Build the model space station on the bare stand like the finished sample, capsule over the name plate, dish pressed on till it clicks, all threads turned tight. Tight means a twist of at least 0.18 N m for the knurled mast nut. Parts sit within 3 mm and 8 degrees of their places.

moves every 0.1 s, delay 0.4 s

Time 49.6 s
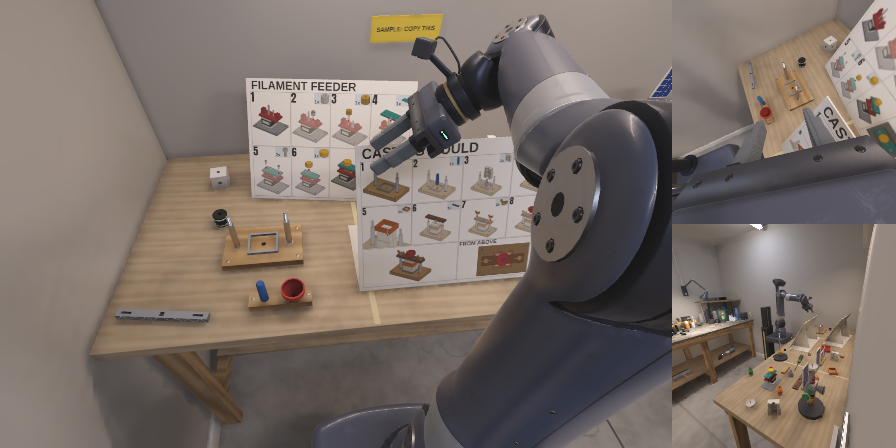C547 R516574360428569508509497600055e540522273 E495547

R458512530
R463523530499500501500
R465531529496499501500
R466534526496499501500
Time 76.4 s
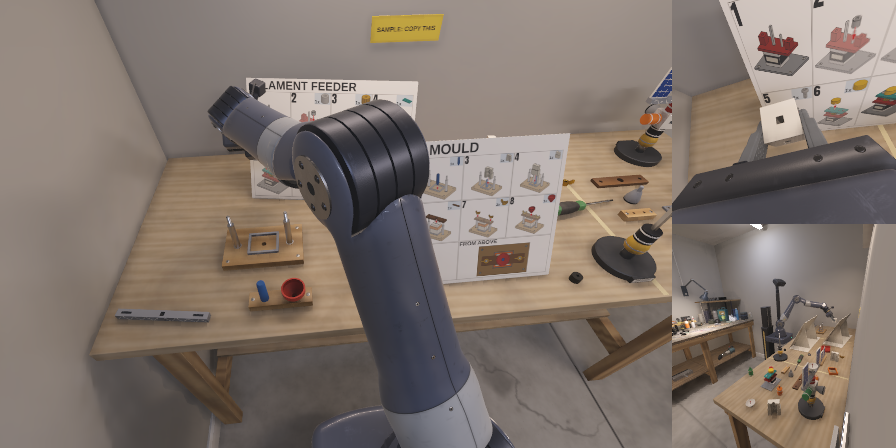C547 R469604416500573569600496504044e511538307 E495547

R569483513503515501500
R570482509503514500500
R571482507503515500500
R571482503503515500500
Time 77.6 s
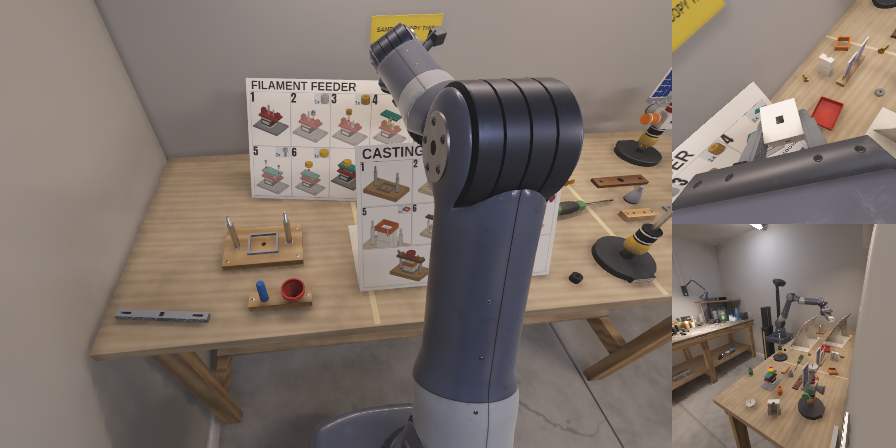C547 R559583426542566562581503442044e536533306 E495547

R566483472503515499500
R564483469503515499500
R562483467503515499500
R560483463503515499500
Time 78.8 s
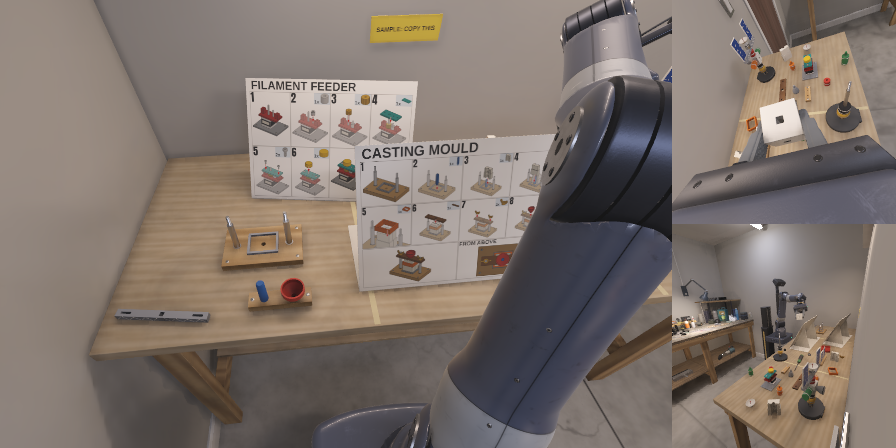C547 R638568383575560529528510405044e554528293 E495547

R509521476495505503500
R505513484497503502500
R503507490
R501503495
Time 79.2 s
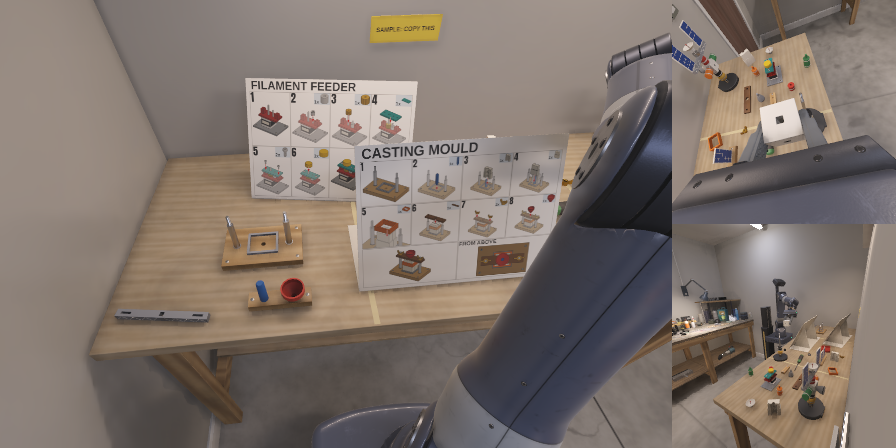C547 R650582363573567511514501401044e558528291 E495547

hold
hold
hold
hold
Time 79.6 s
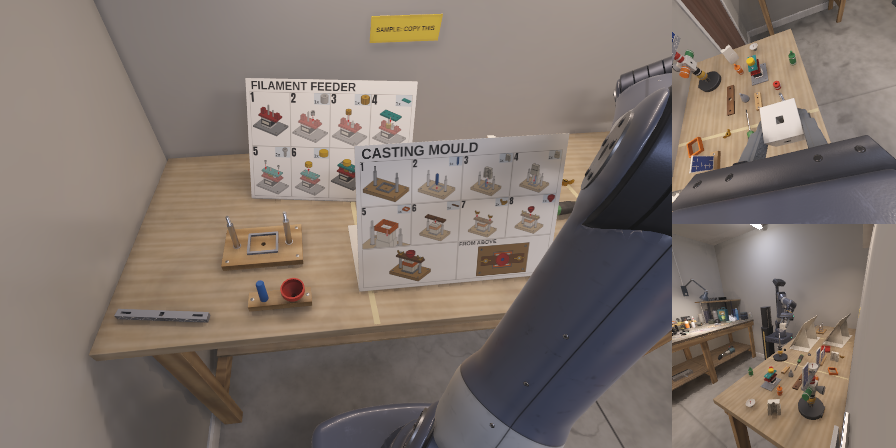C547 R651585360573568509512500401044e558528290 E495547

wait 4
R498500500
hold
hold
hold
R508500500
R517500502
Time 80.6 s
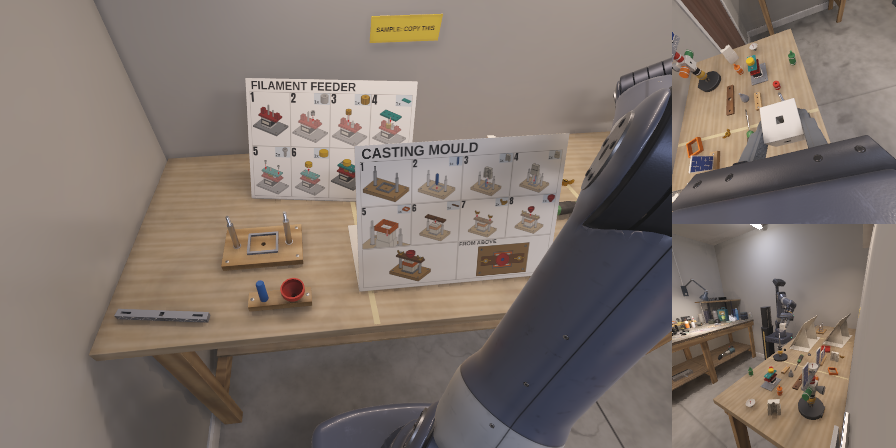C547 R651586360573568509512500401044e558528290 E495547

R524501503
R525501503500501500500
R525501503
R525501503500500500500
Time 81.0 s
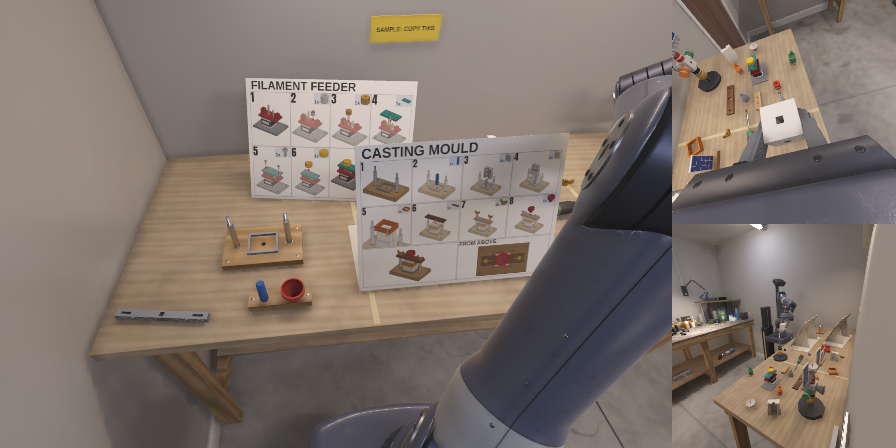C547 R653586360573568509512500401044e560529291 E495547

R519504503
R512506501
R504508500
R500508500
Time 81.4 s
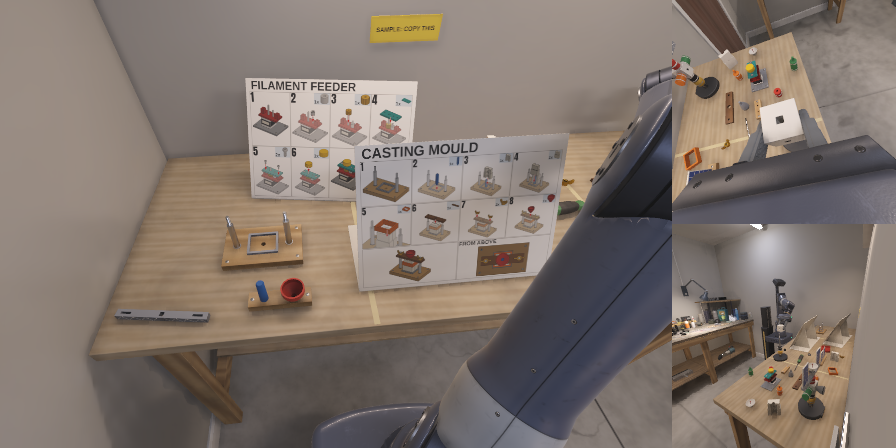C547 R664586362573568508511499401044e567533296 E495547

hold
hold
hold
hold
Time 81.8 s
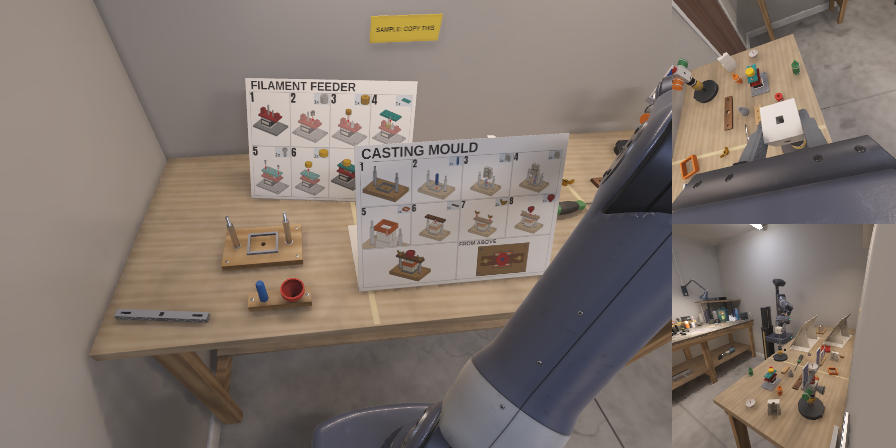C547 R669589362573568508512500401044e569535298 E495547

R500506499
R500513499
R500515499
R500512499
R499510499
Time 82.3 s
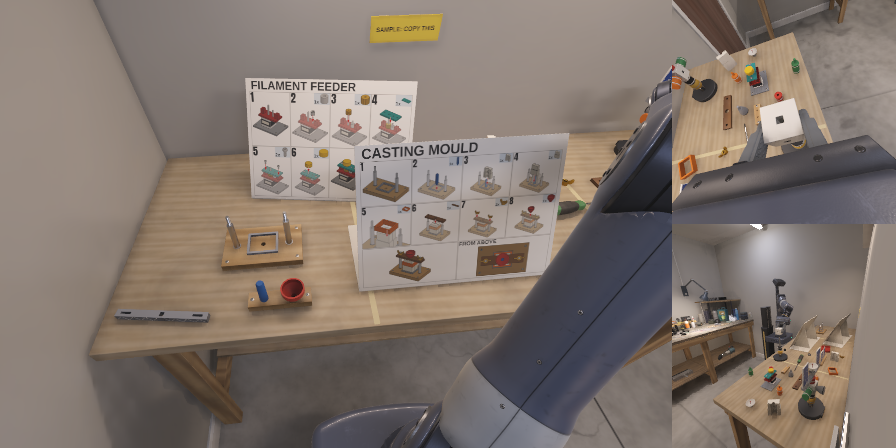C547 R669590363573568508512500401044e570535298 E495547

R499508499
hold
hold
hold
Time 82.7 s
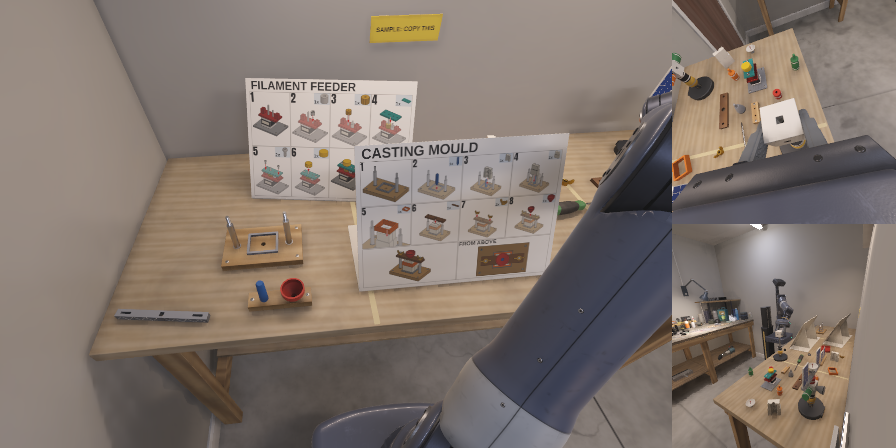C547 R669597362573568508512500401044e570535299 E495547

R499507499
R499516499
R499525499
R499530499
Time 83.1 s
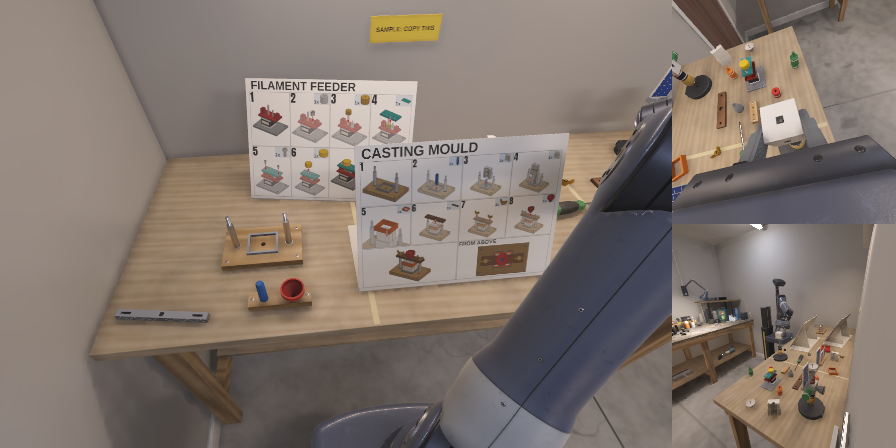C547 R669598362573568508512500401044e571536299 E495547

R500531499
R500528499
R499520499
R499513499
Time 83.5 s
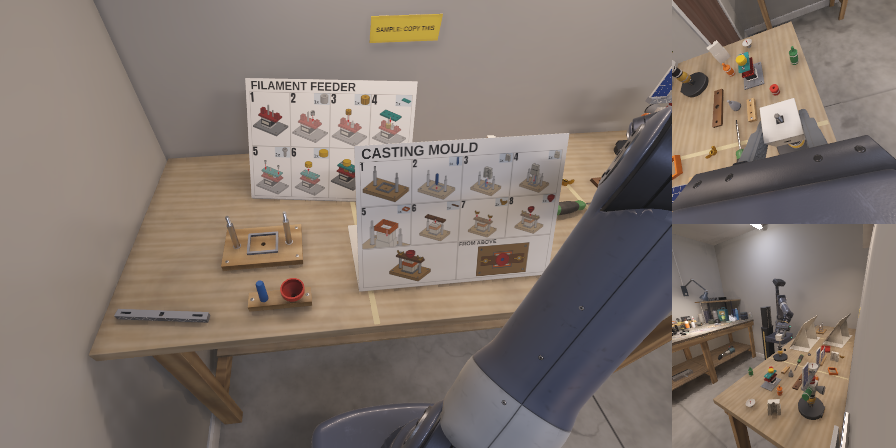C547 R669606362573568508512500401044e572537301 E495547

R499505499
hold
hold
R500501499500500500516
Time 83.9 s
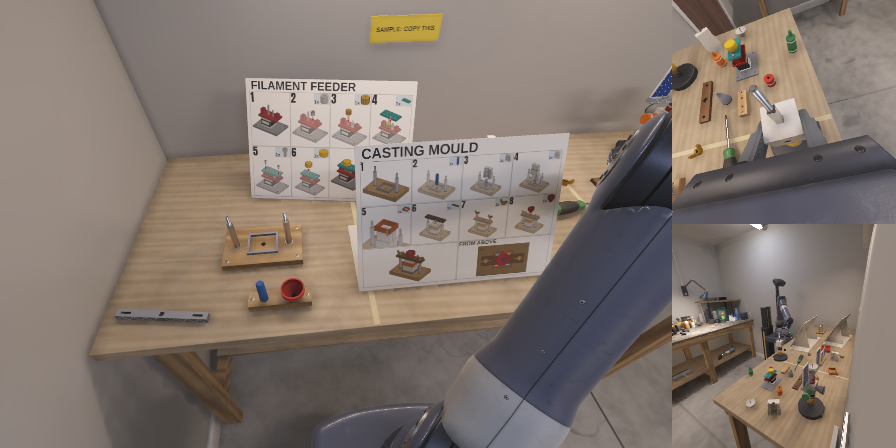C547 R669617362572568508512500401044e575540303 E495547

hold
hold
hold
hold
hold
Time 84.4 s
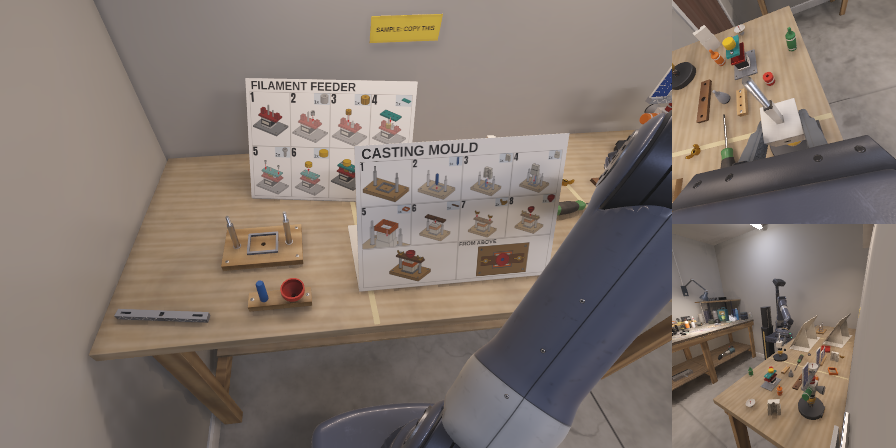C547 R669618362572568508512500401054e575540303 E495547

R495495499
R487488498
R479480497
R474474497
R476475496
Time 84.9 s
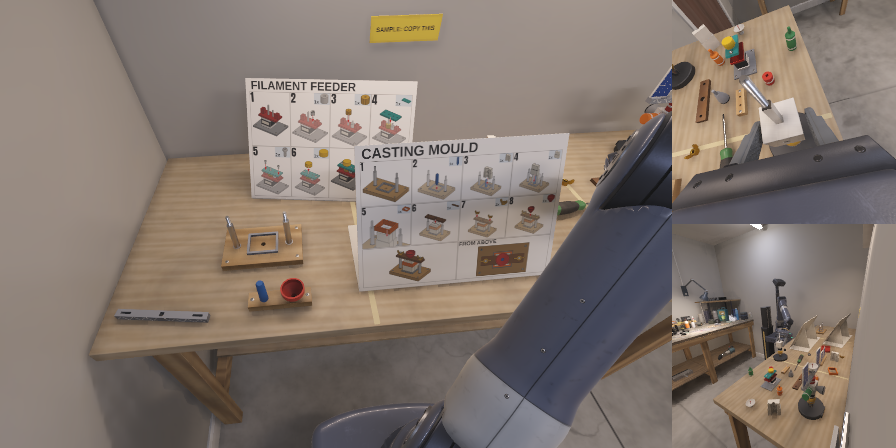C547 R668617362572568508512500401060e574539303 E495547

R482481497
R490489498
hold
hold
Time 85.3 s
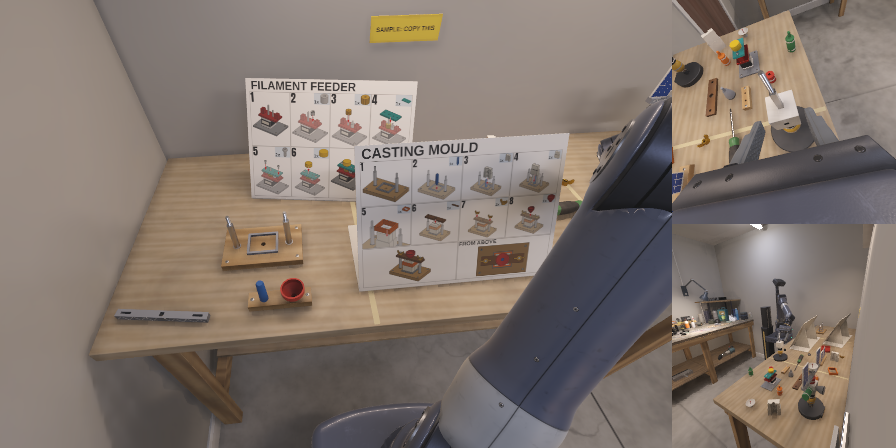C547 R659608361573568509512500401060e567534298 E495547

hold
R495495495500500500497
R489490489500500500492
R481484482
R477482477500500500488
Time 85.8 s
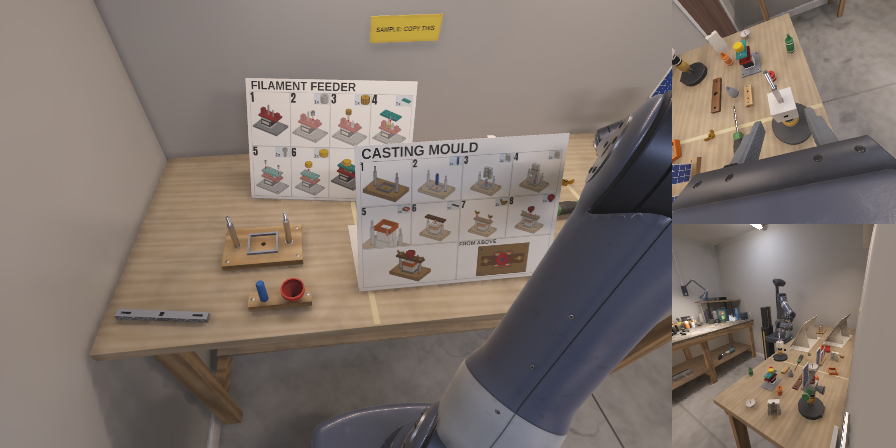C547 R656605361572568508512500401060e565532296 E495547

R477483476
R480487478499500500487
R485491484
R491494490
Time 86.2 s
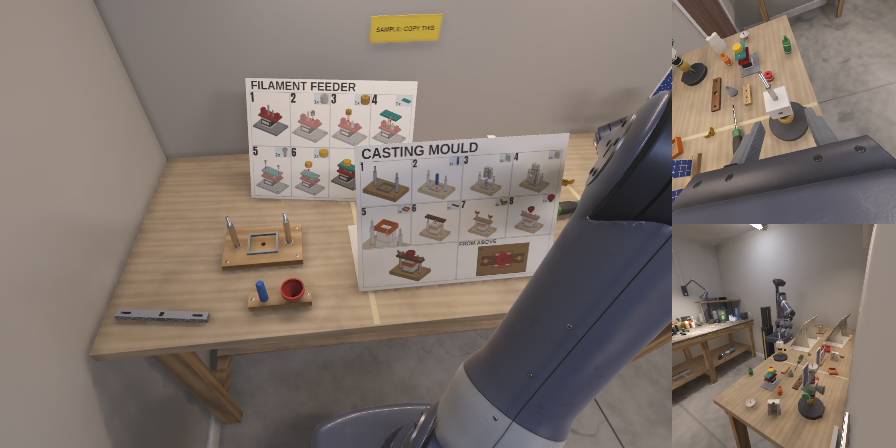C547 R650601355573568509512500401060e558528288 E495547

R496498495
hold
R500500500
hold
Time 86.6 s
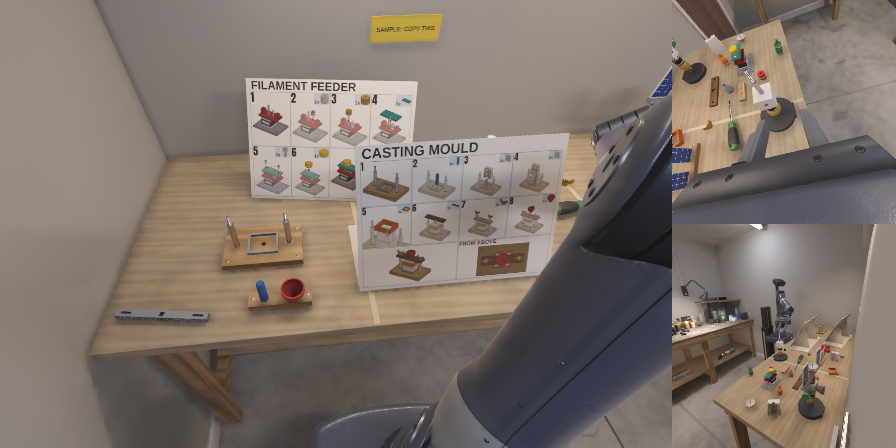C547 R643596348573568508512499401046e552525281 E495547

hold
B498496500
B496488500
B493478500
B490469501
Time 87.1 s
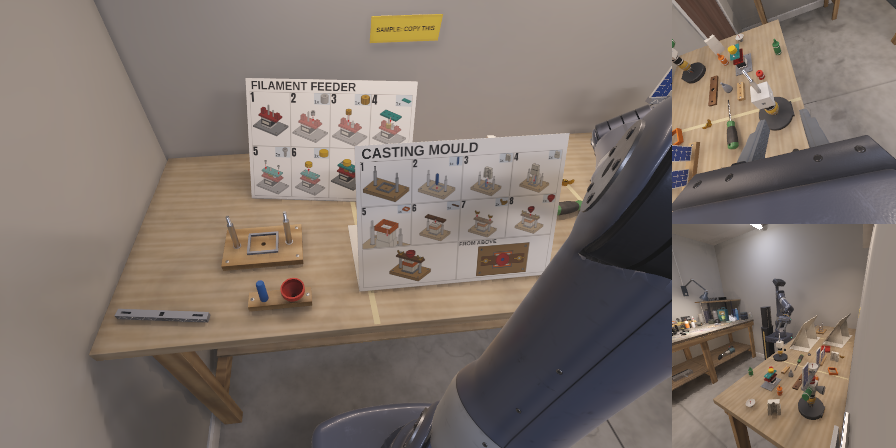C547 R642595347573568508512499401046e552524281 E495547

B487462501
B484455501
B482449500
B481444500
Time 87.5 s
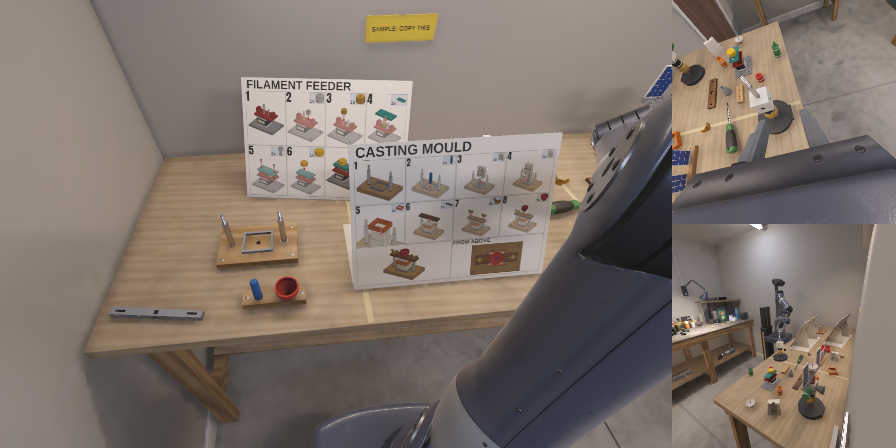C547 R642595347573568508512499401046e554524280 E495547

B480440501
B478436501
B477434501
B477433501
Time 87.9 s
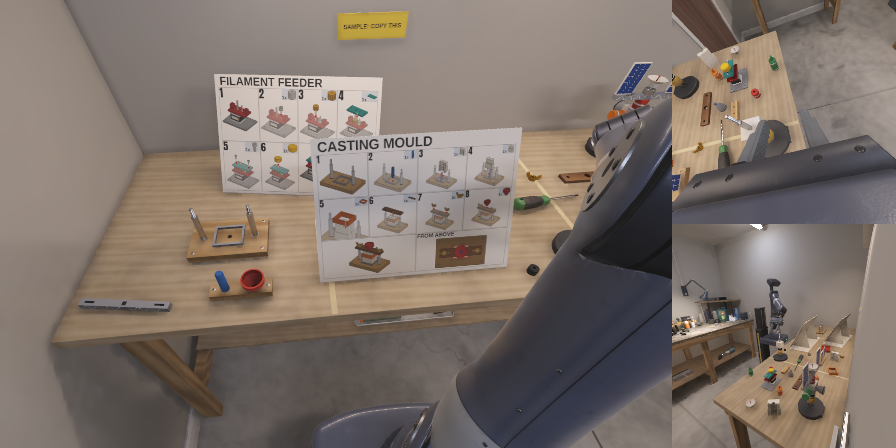C547 R642595347573568508512499401046e555524280 E495547

B478434501
B479437501
B480441501
B481445501
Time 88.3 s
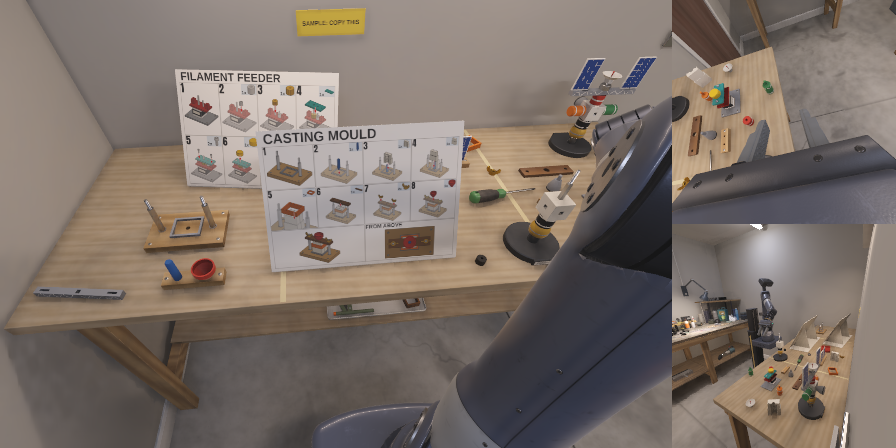C547 R642595347573568508512499401046e555524280 E495547

B483450501
B485457501
R498499500 B488463500
B491472500
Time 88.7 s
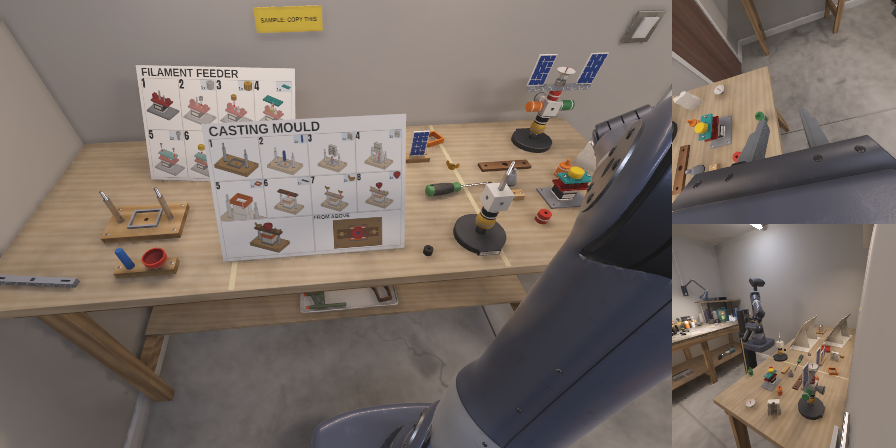C547 R642596347573568508512499401046e551525281 E495547

B493481500
B496490500
hold
hold
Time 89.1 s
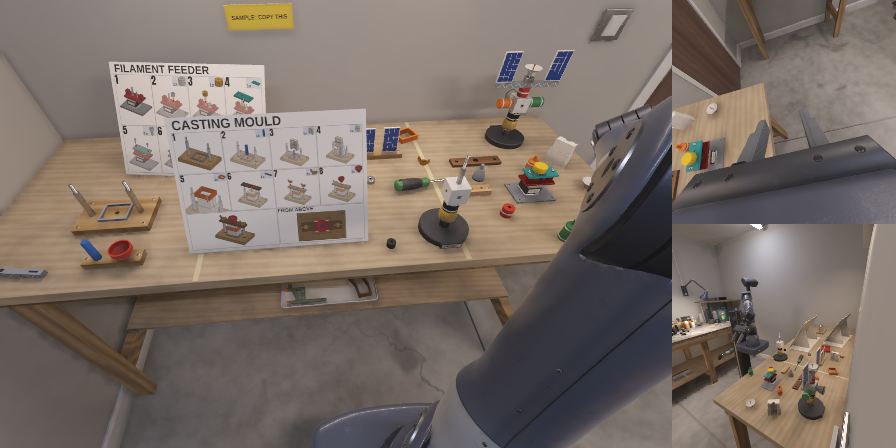C547 R642596347573568508512499401046e552525281 E495547

hold
hold
R498507506499500499500
R495516513499500497500
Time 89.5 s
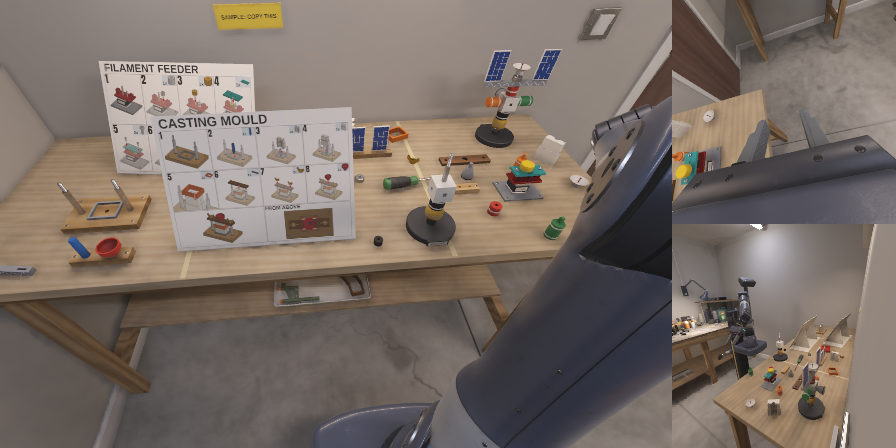C547 R642595347573568508512499401046e551524281 E495547

R492527521498499495500
R490533525498498494500
R487538529499497493500
R485539530500496492500
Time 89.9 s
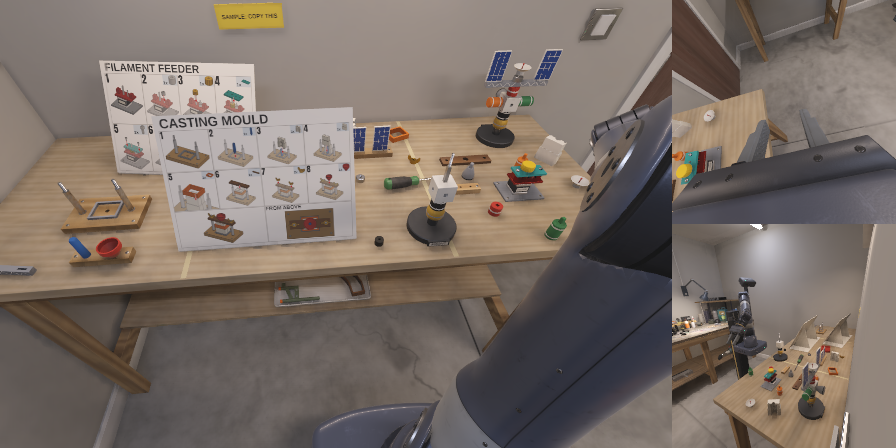C547 R641599350574567507512498401046e553525284 E495547

R484539529501495493500
R484538528503494493500
R483537525504493494500
R483534522504493496500
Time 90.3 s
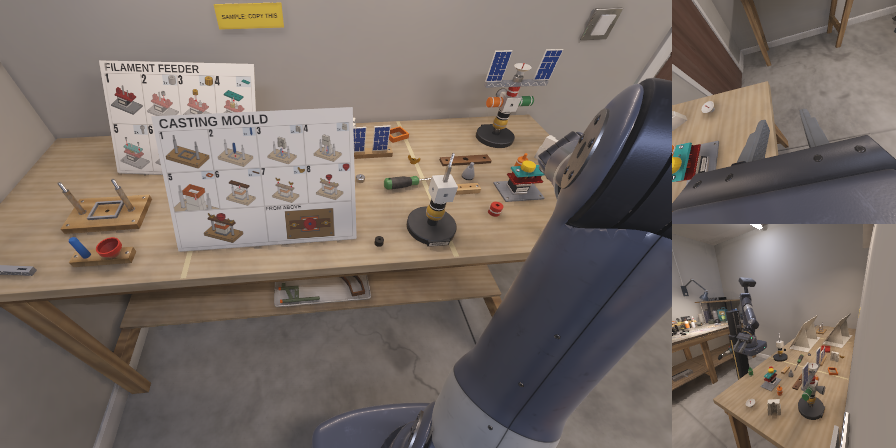C547 R636614361580559509515494401046e556530297 E495547

R485526517503494497500
R489518511503495498500
R493511506
R496507503501498500500
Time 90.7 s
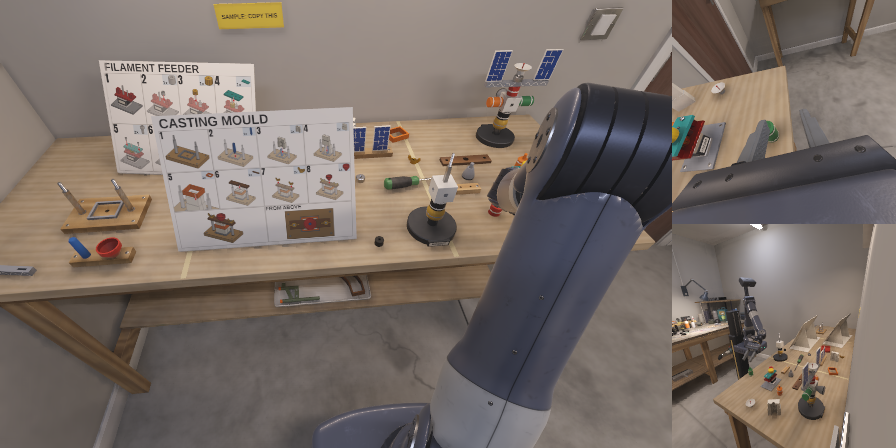C547 R630629372583553518523496403046e558537310 E495547

R498503502
hold
hold
hold
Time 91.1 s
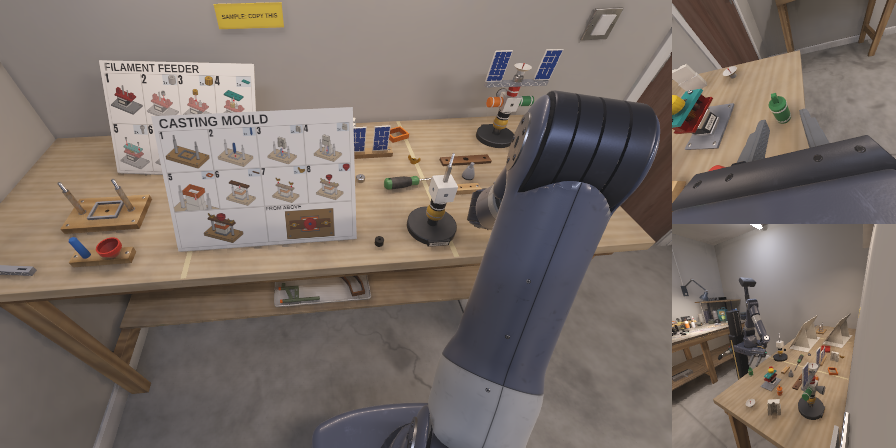C547 R626636376583550524529499404046e558540315 E495547

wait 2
R508506502
R516512505
R520515507
R520514506
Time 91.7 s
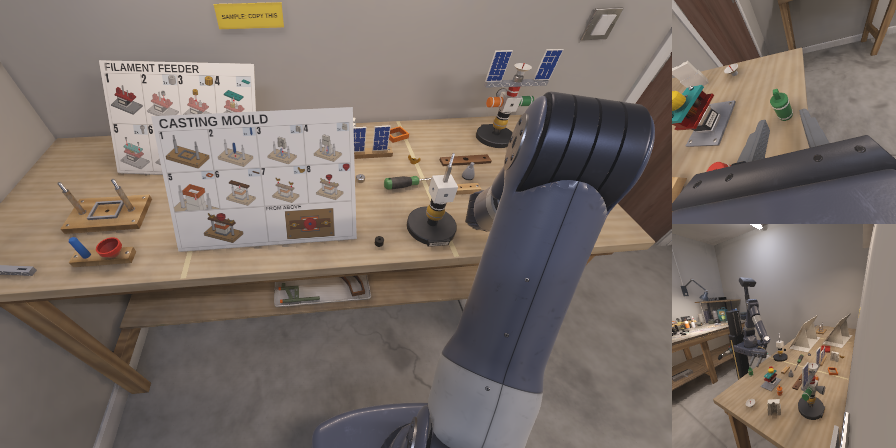C547 R625637377583550525529499404046e558541315 E495547

R517511505
R513507504
R507504502
hold
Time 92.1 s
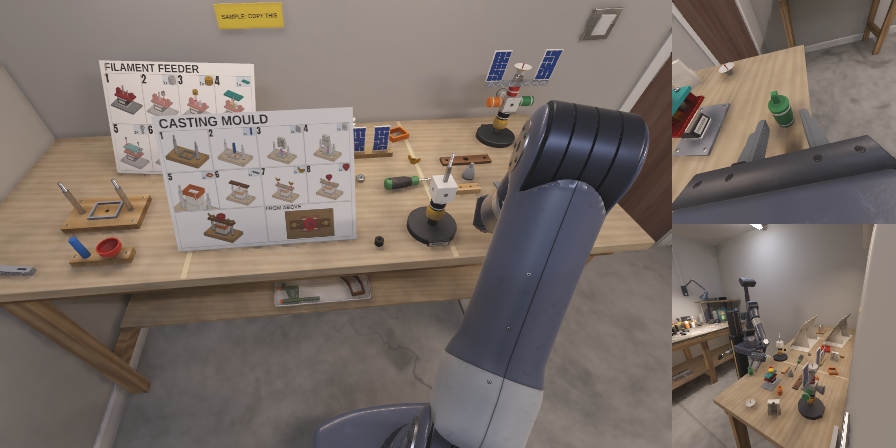C547 R634643380583550525529499404046e563546320 E495547

hold
R499499499500500500460
R500499499500500500460
R500499499500500500460
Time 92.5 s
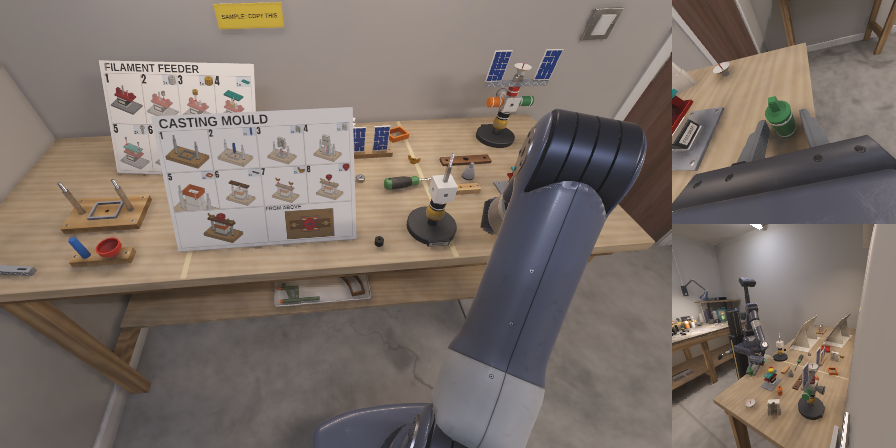C547 R637645381583550525529499404046e566548321 E495547

hold
hold
hold
hold
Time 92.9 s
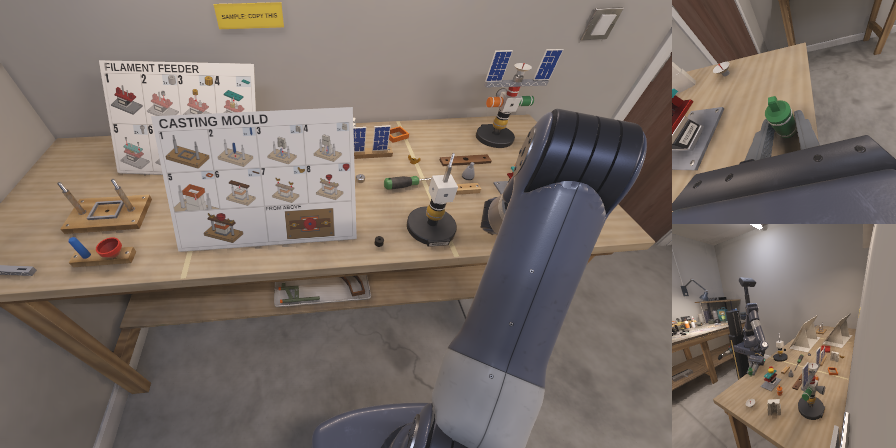C547 R637645381583550525529499404029e566548321 E495547

hold
R499488499
R497476498501500501500
R488467492502497503500
R477466486503495506500
R466467479504493508500
R459471474505491509500
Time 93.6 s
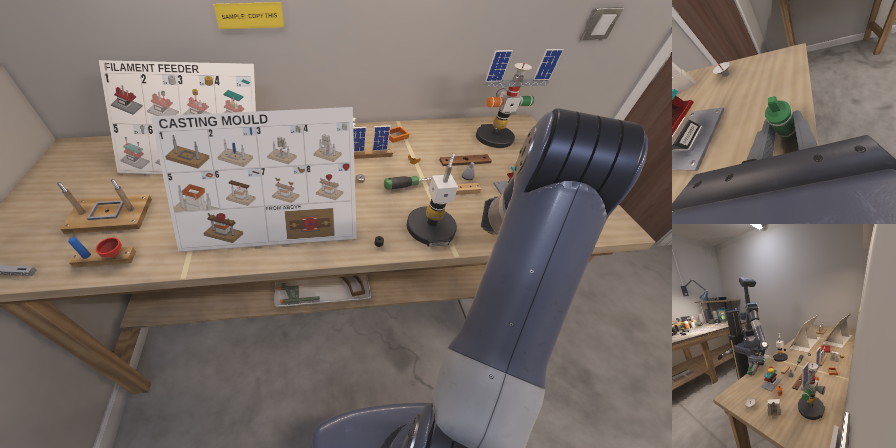C547 R636642380583550525529499404029e564545318 E495547

R456476470505490510500
R455479469505490510500
R455483468505491509500
R454487468506491509500
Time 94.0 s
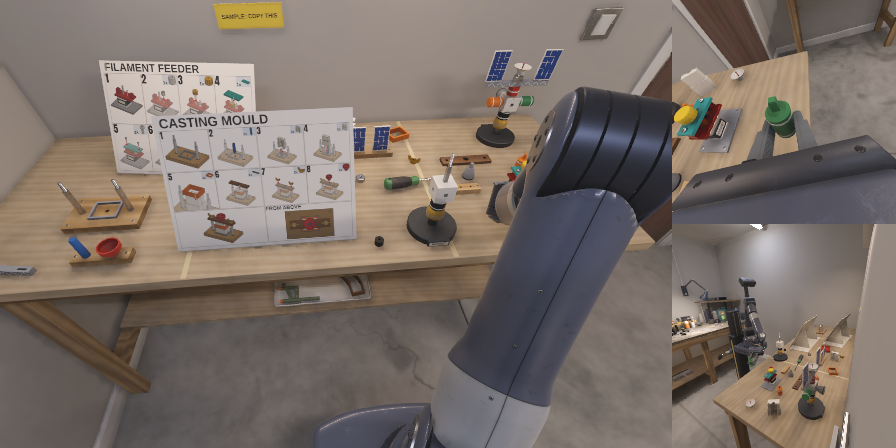C547 R625628374576556535537507407029e555531300 E495547

R451492470506489510500
R451498474506488511500
R463502485505490510500
R476505496503493508500
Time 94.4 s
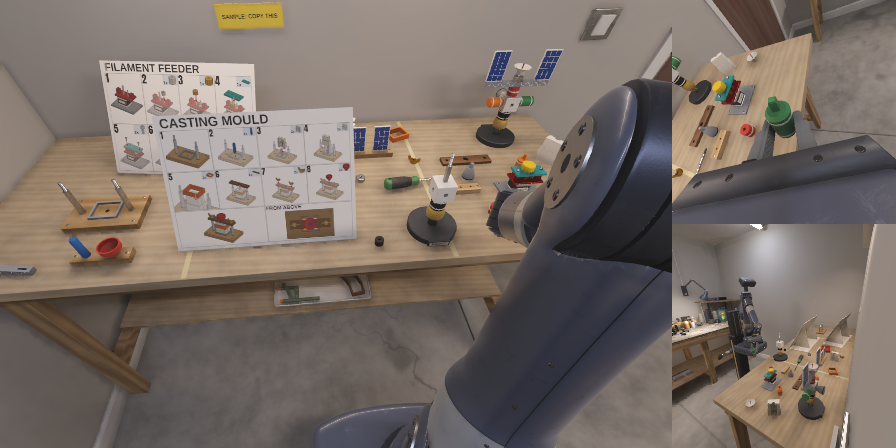C547 R605620361562561549548520415029e544523275 E495547

R483507502501494507500
R483507503501494506500
R483505502502495506500
R483504503503495506500
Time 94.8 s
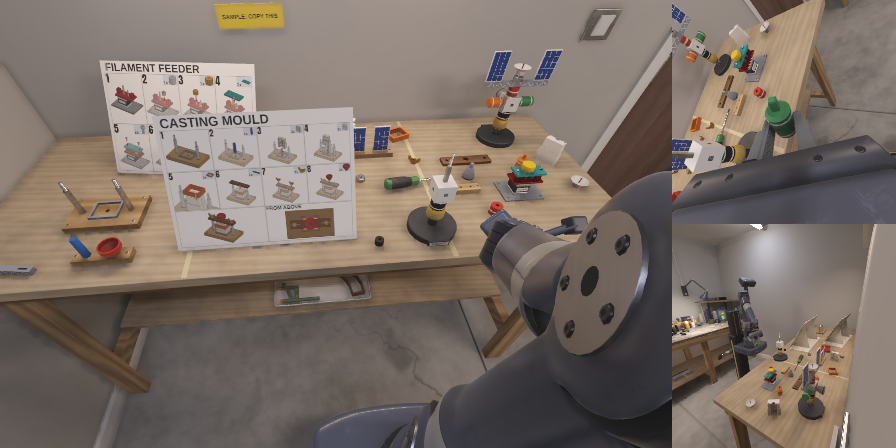C547 R587619352543564563556535425029e537522261 E495547

R483504504503494506500
R471509511503490512500
R457514520503485520500
R451514527504482524500
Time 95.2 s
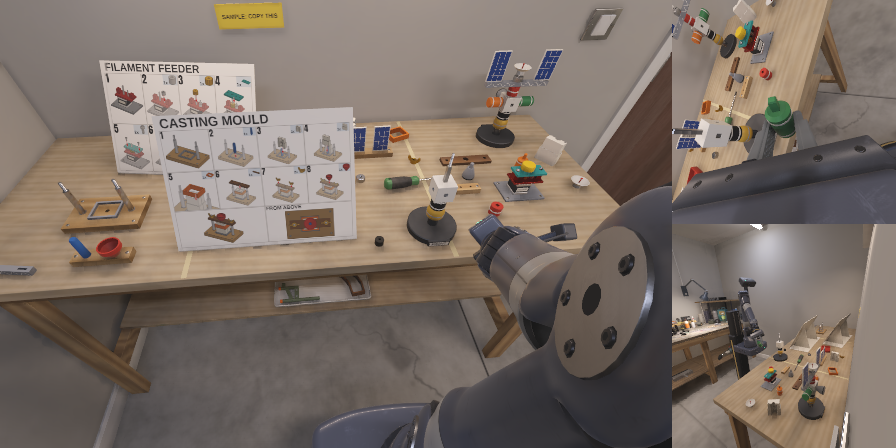C547 R580621353534566567558542430029e537522260 E495547

R452511530506482525500
R457504532509483526500
R462499533511484526500
R468493532514487526500
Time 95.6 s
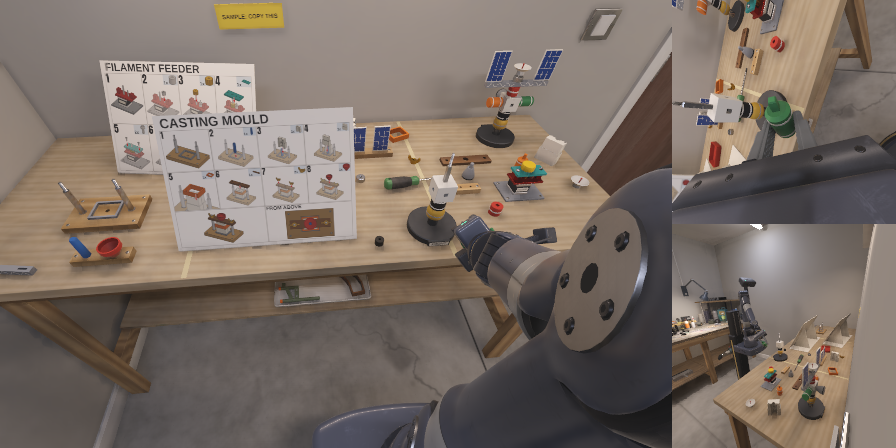C547 R563626361502566575558561445029e541522268 E495547

R473488530516489525500
R482485526518490524500
R489483524519492524500
R496485518517495520500
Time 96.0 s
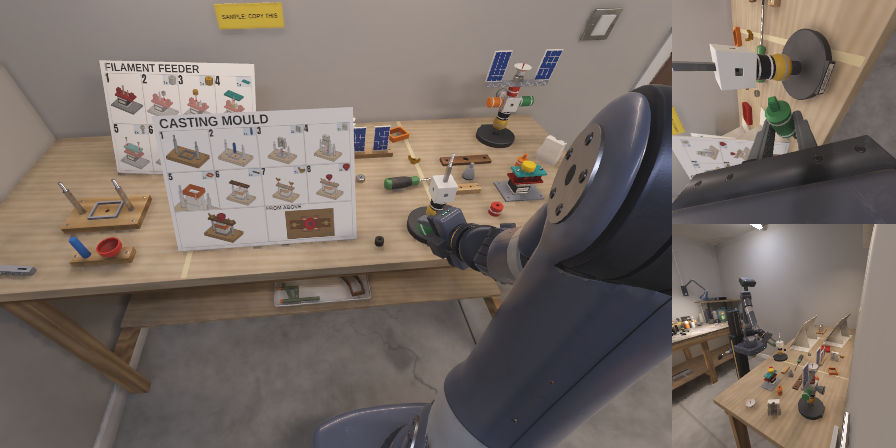C547 R546626375462547580539586468029e550526289 E495547

R500488511514498514500
R503491506510499509500
R503495503507500506500
hold
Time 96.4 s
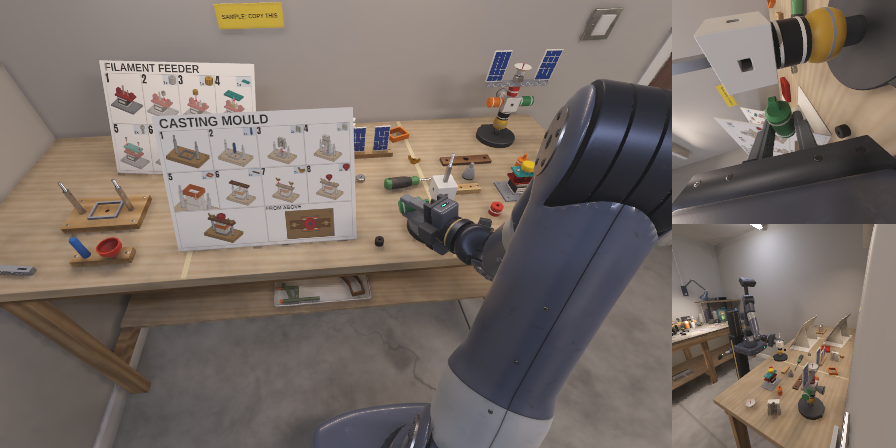C547 R540620384444514582513599492029e559536307 E495547

R500499500501500501500
hold
hold
hold
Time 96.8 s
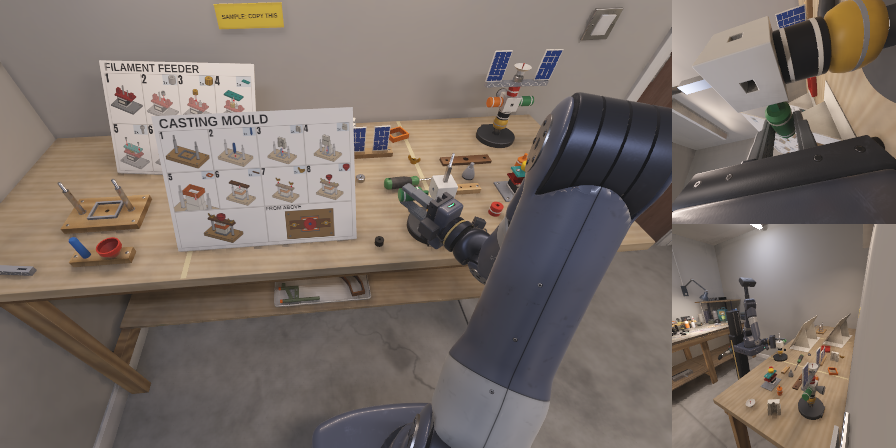C547 R541617386442496582501600506029e562540313 E495547

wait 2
R502497502500499500500
R503495503500498500500
R504496502
R505498501
R506499501
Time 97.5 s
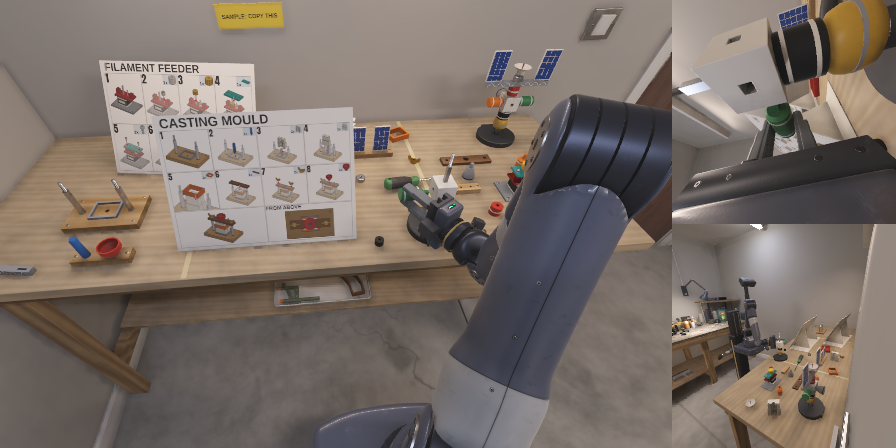C547 R542616387442496581500600506029e562540313 E495547

R506499500
hold
hold
R500499500
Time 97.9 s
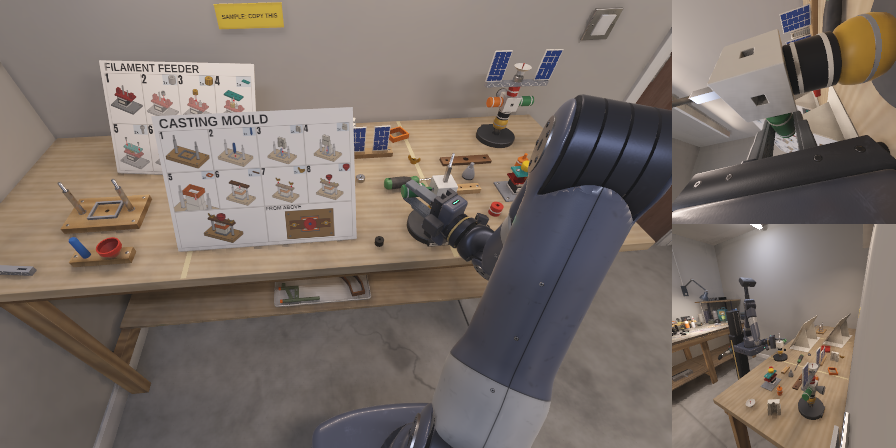C547 R544615388441496580500600506029e563540312 E495547

R497499500
hold
hold
R502499500
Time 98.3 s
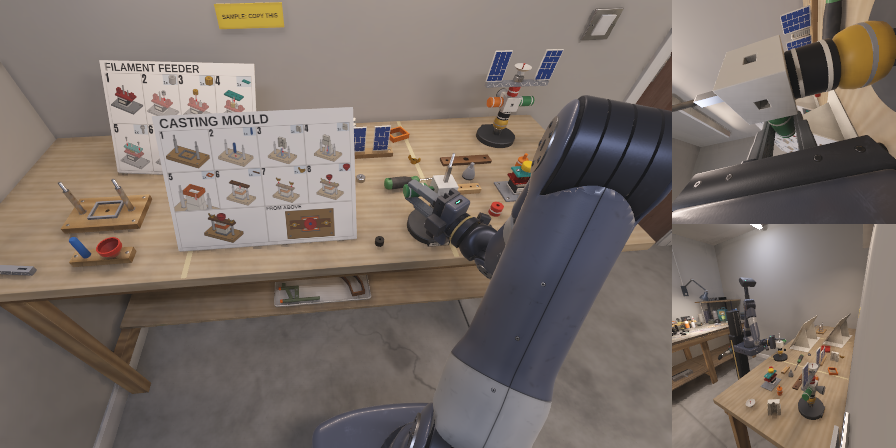C547 R544615388441496580500600506029e563540312 E495547

R503499500
R504500500
R504500500
R504500500
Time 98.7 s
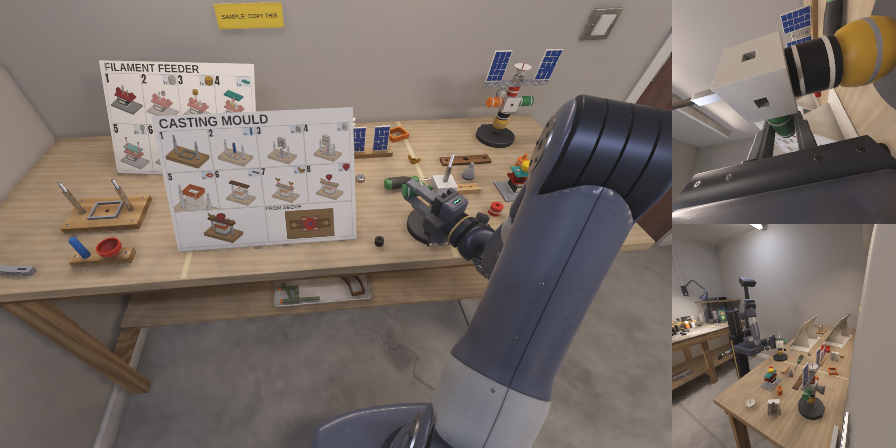C547 R544615388441496580500600506029e563540312 E495547

hold
hold
R501500498
R498500496
hold
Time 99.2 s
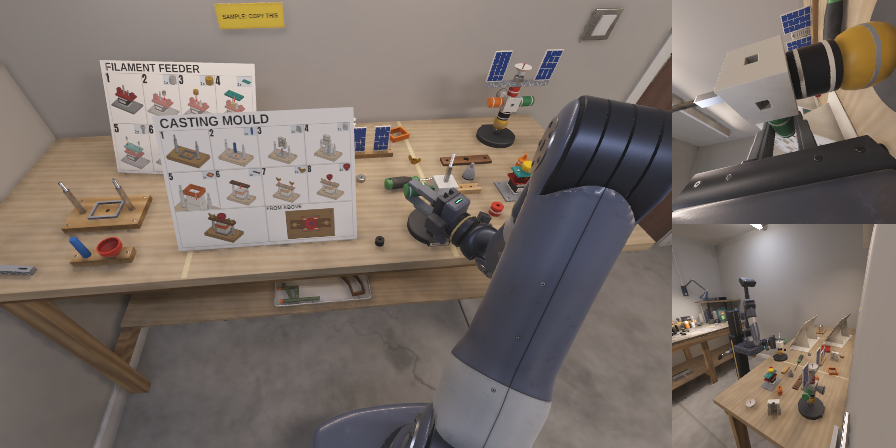C547 R544615388440496580501600506029e564540312 E495547

hold
R501499500
R502499500
R504500500
R504500500
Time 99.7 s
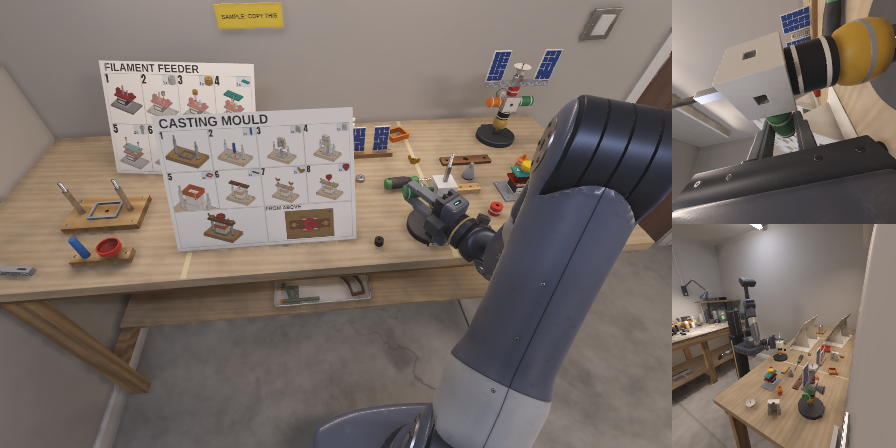C547 R544615387441496581500600506029e563540312 E495547

R504500500
hold
hold
R500499500
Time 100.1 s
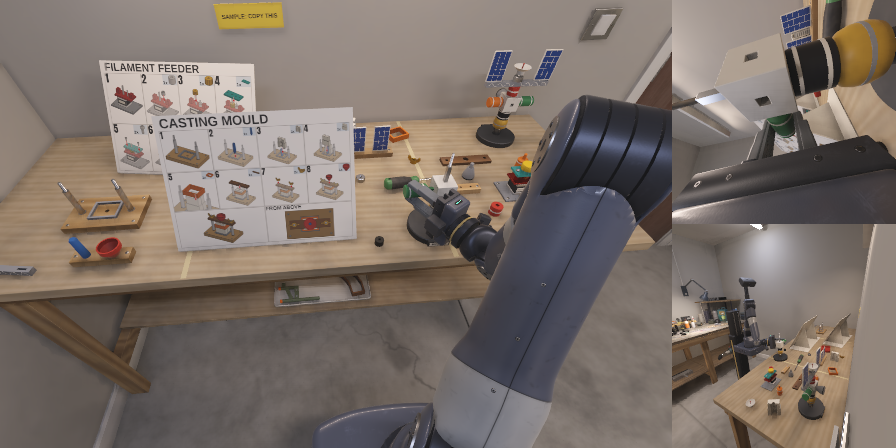C547 R544615387440496580501600506029e564540312 E495547

R497498501
hold
hold
R501499499
R503500499
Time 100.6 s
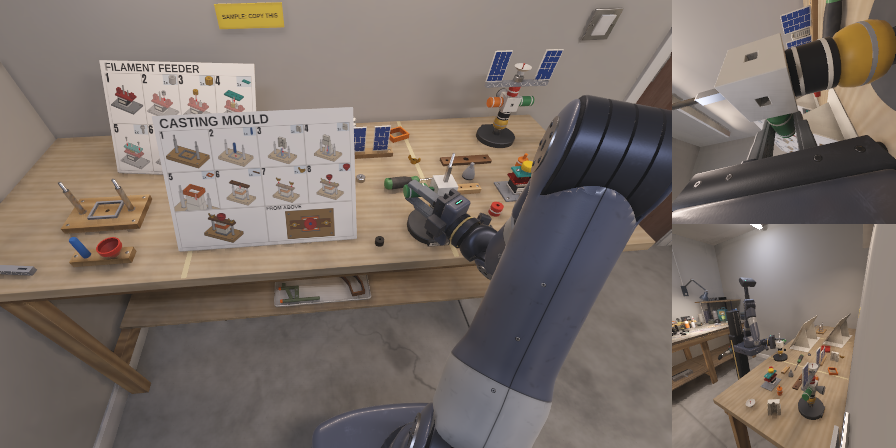C547 R543615388441496580500600506029e563540312 E495547

R504500500
R504499500
R504499500
hold
